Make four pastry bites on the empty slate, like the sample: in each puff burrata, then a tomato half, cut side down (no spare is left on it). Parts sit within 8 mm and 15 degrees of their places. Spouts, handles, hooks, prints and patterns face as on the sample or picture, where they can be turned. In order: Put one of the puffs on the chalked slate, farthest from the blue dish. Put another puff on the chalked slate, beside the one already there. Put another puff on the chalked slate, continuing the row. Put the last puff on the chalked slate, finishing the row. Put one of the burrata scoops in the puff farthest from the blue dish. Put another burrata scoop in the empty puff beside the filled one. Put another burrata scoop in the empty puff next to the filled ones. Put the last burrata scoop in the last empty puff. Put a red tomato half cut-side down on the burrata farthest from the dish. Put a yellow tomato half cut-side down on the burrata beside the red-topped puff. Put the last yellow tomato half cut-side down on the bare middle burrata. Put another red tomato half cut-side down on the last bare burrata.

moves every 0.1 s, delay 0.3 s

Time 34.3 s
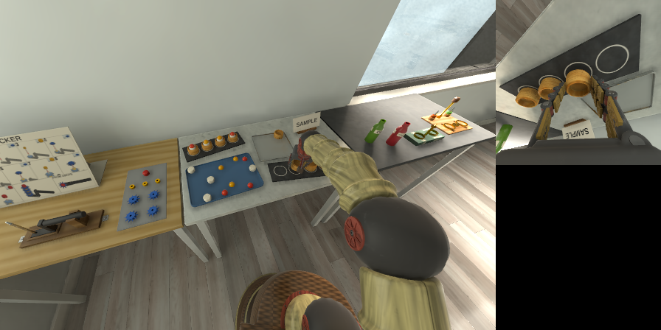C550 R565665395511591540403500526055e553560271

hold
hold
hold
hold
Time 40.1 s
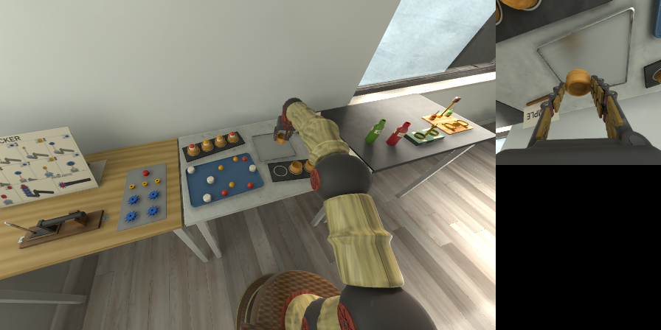C550 R548653432504590544400500509055e549568299

R497502449498505500500
R497505451498504501500
R498510458499503501500
R499514468499503500500
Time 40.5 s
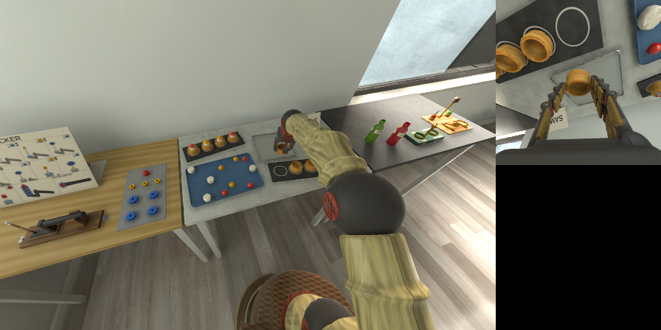C550 R547653411507590543401500516055e549561281

R500514481
R500511491
hold
hold
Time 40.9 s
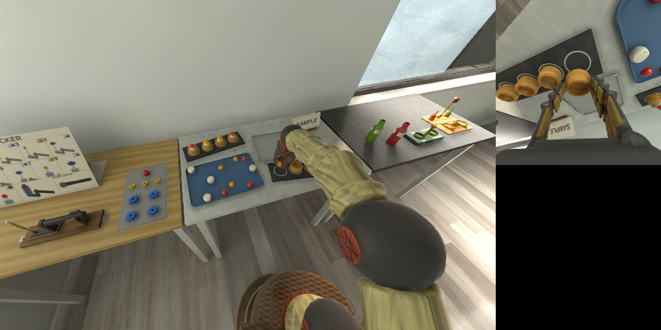C550 R546657394509591542402500521055e549558268

R501498499
hold
hold
R500501499
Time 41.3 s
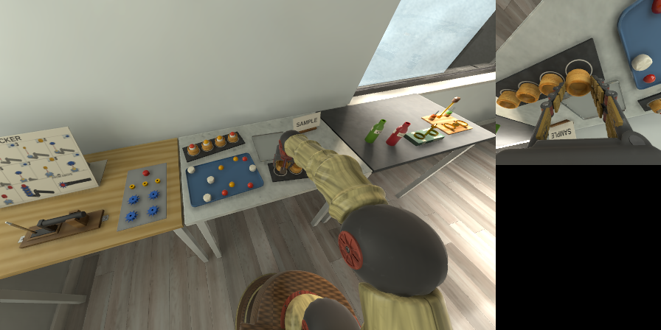C550 R545661392509591541402500522055e549558267

R500505499
R499510499
R499513499
R500511499
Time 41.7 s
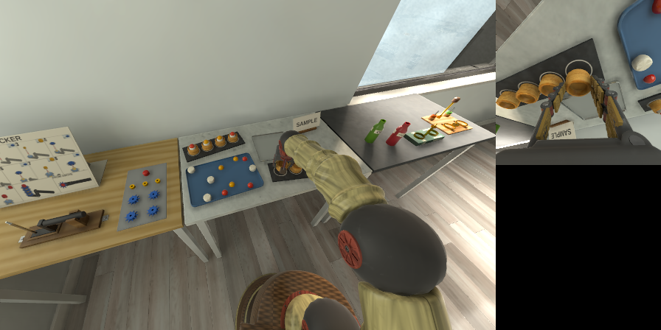C550 R545662392509591541402500522055e549559267

R501507498500500500511
hold
R501500499
hold
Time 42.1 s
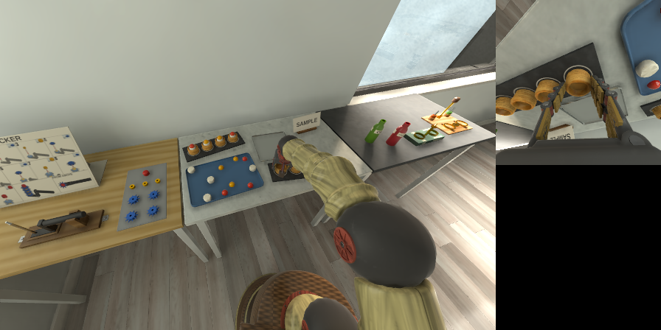C550 R545667392509591541402500522055e549560269

hold
hold
hold
hold
